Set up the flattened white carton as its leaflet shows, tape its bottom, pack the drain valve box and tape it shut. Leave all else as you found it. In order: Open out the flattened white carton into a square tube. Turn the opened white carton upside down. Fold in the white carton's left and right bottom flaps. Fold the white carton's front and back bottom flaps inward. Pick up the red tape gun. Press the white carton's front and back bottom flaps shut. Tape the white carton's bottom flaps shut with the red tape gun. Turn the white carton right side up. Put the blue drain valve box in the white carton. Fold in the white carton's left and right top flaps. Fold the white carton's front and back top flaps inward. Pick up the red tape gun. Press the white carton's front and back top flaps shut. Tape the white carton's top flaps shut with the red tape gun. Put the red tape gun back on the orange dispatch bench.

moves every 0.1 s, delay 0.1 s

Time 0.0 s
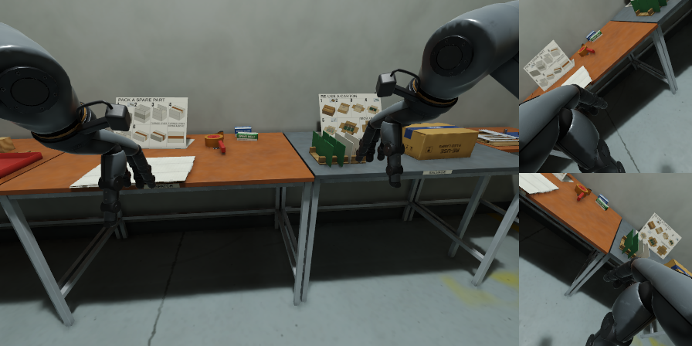C524 R557542354501600500498500600096t517487622i529606624m506607625r482607621e612543281 L445547337500600500502500400096t517513622i529394623m506393625r482393621e382545270 E499524

hold
R500498500 L500499500
R500495500e500495500 L500495500e500495500
R500490500e500490500 L500490500e500489500
R500485499e501485499 L500485499e500484499
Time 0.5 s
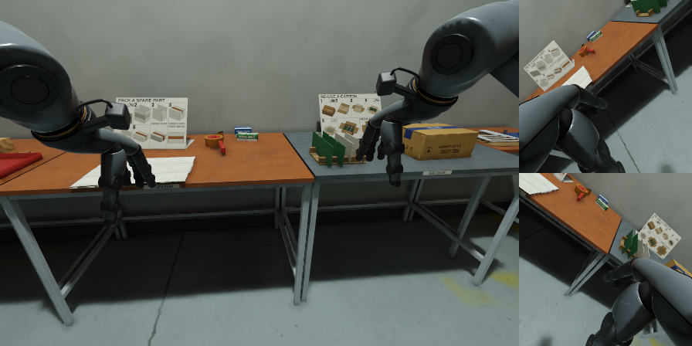C524 R557542354501600499498501600096t517487622i529606624m506607625r482607621e612544281 L445547337500600500502500400096t517513622i529394623m506393625r482393621e382546270 E499524

R500481499e500482500 L500481499e500482500
R500477500e499479501 L500477500e501480502
R500474500e499477501 L500474500e501478502
R500476500e499477501 L500476500e501477501
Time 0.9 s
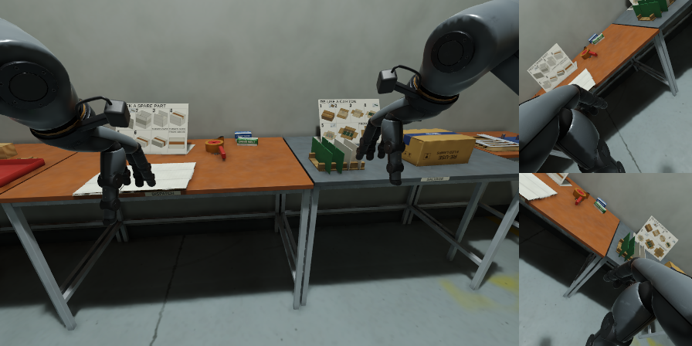C524 R557541354501600500498501600096t517487622i529606624m506607625r482607621e612544282 L445546337500600500502500400096t517513622i529394623m506393625r482393621e383546270 E499524

R500479500e500479500 L500479500e500478500
R500479500e500479500 L500478500e500478500
R500478500e500478500 L500478500e500478500
R500478500e500478500 L500478500e500478500
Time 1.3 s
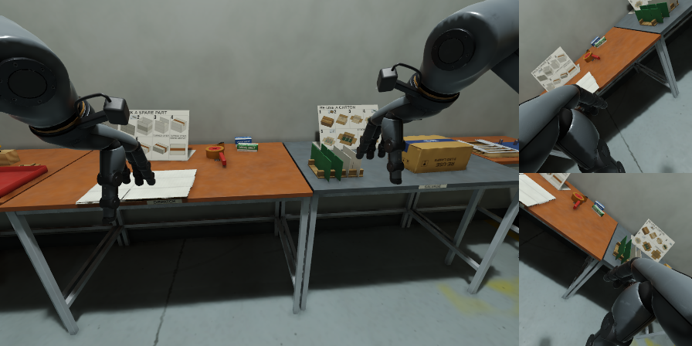C524 R557540354501600500498501600096t517487622i529606624m506607625r482607621e612544282 L445545337500600500503500400096t517513622i529394623m506393625r482393621e383546271 E499524

R500478499e500478500 L500478500e500478500
R500478499e500478500 L500478500e500478500
R500479500e500478500 L500479500e500479500
R500479500e500478500 L500479500e500479500
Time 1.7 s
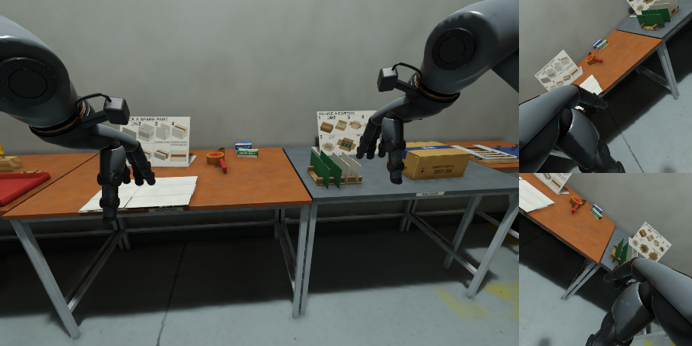C524 R557540354501600499498501600096t517487622i529606624m506607625r482607621e612544282 L445546337500600500502500400096t517513622i529394623m506393625r482393621e383546271 E499524

R500478500e500478500 L500478499e500478500
R500478500e500478500 L500479499e500478499
R500479500e500479500 L500480500e500479499
R500481500e500481500 L500480500e500480500
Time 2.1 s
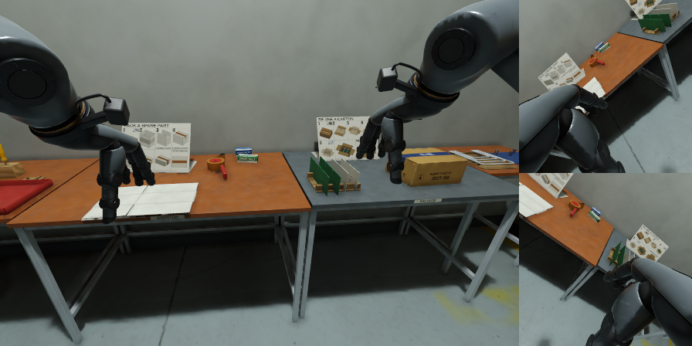C524 R557540354501600499498501600096t517487622i529606624m506607625r482607621e612543282 L445546337500600500502500400096t517513622i529394623m506393625r482393621e383546271 E499524

R500480500e500480500 L500479500e500480500
R500480500e500480500 L500480500e500480500
R500480500e500480500 L500481500e500481500
R500481499e500481500 L500481500e500481500
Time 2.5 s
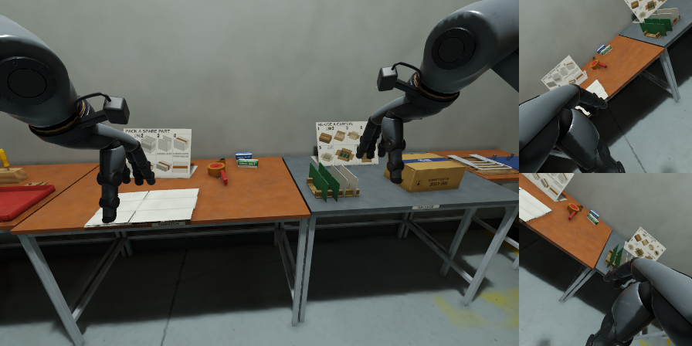C524 R557540354501600499498501600096t517487622i529606624m506607625r482607621e612543282 L445545337500600500502500400096t517513622i529394623m506393625r482393621e383546271 E499524

R500481499e500481500 L500481500e500481500
R500483500e501482499 L500483500e499482499
R500487500e502483498 L500487499e498483498
R500492500e502490498 L500492499e499488498
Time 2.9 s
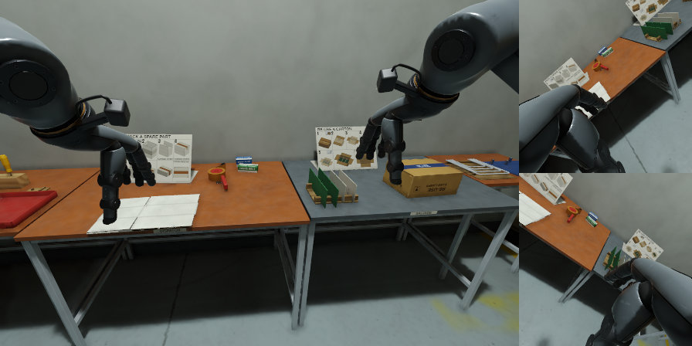C524 R557541354501600500498501600096t517487622i529606624m506607625r482607621e612544282 L445546337500600500502500400096t517513622i529394623m506393625r482393621e383546270 E499524

L500497500
hold
hold
hold
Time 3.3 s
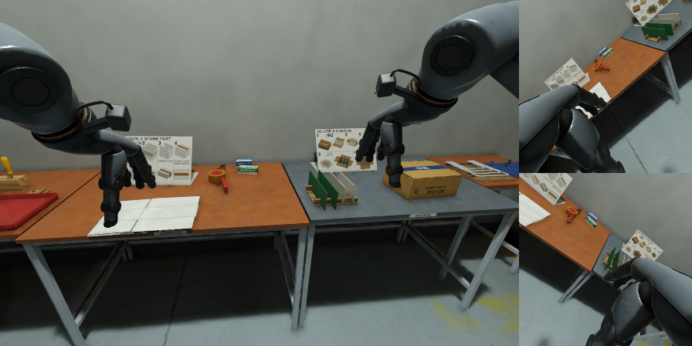C524 R557542354501600499498501600096t517487622i529606623m506607625r482607621e612543281 L445547337500600500502500400096t517513622i529394623m506393625r482393621e382545270 E499524

hold
hold
B501500503
B504500509
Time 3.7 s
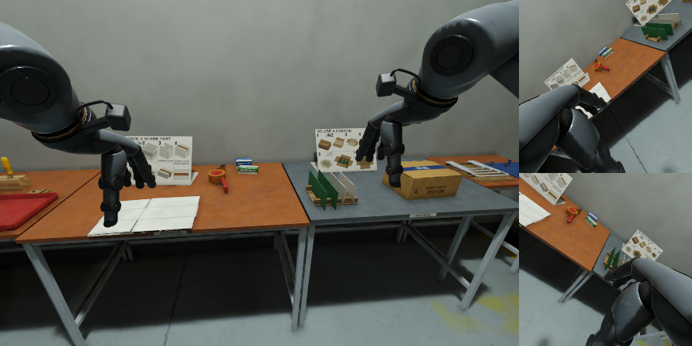C524 R557542354501600500498500600096t517487622i529606624m506607625r482607621e612543281 L445547337500600500502500400096t517513622i529394623m506393625r482393621e382545270 E499524

B506500517
B508500523
R498500501 L498500501 B511500528
L498500500 B513500534
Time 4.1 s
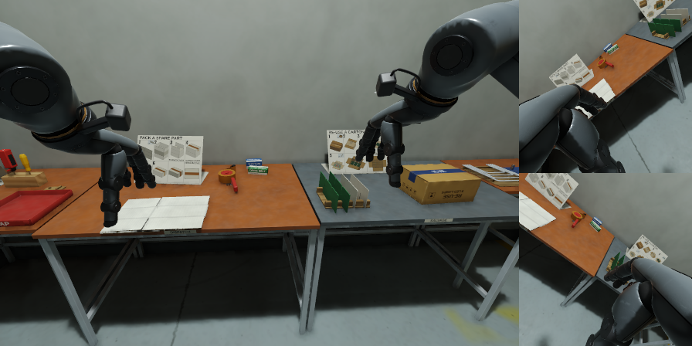C524 R557542354501600500498500600096t517487622i529606623m506607625r482607621e613543280 L445547337500600500502500400096t517513622i529394623m506393625r482393621e383545271 E499524

R499500501 B515501539
B517501545
L499500500 B519501549
B521501553
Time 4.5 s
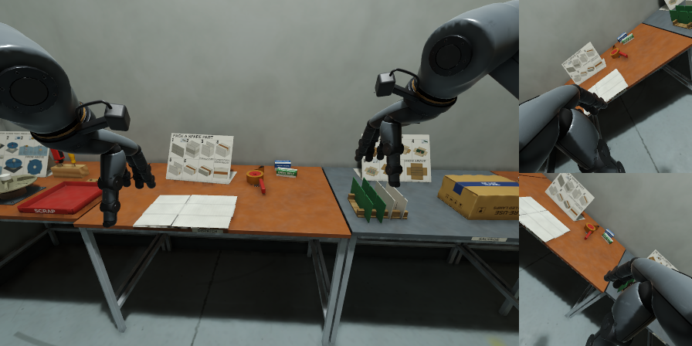C524 R556542354501600500498500600096t517487622i529606623m506607625r482607621e613543279 L445547337500600500502500400096t517513622i529394623m506393625r482393621e383545271 E499524

B523501558
R499500500 L499500500 B525501562
B526502567
B527502571
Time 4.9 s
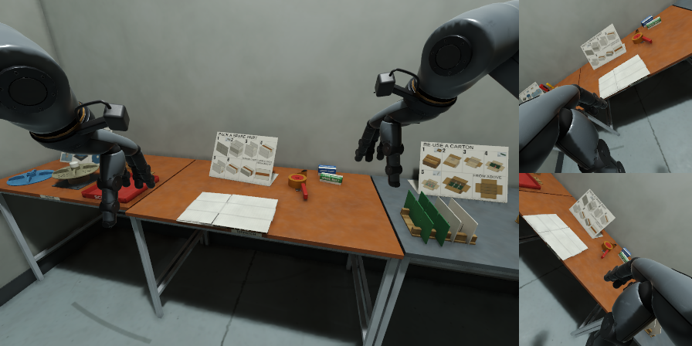C524 R556542354501600500498500600096t517487622i529606623m506607625r482607621e613543277 L445547337500600500503500400096t517513622i529394623m506393625r482393621e383545271 E499524

R498499500 B528502573
R498499500 B530502574
B531502578
L499500500 B532503581
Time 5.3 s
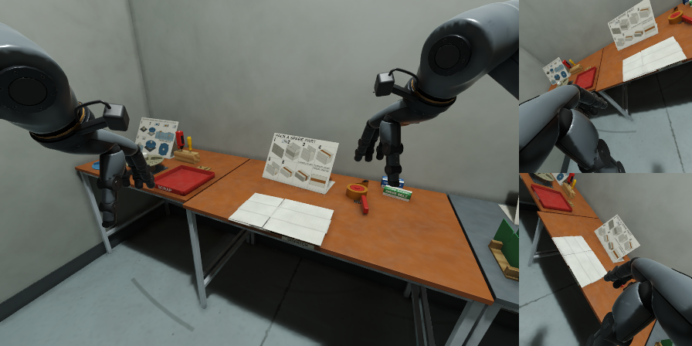C524 R556542354501600500498500600096t517487622i529606623m506607625r482607621e614543277 L445547337500600500502500400096t517513622i529394623m506393625r482393621e384545271 E499524

B532503583
B532503582
B532503582
B533503583
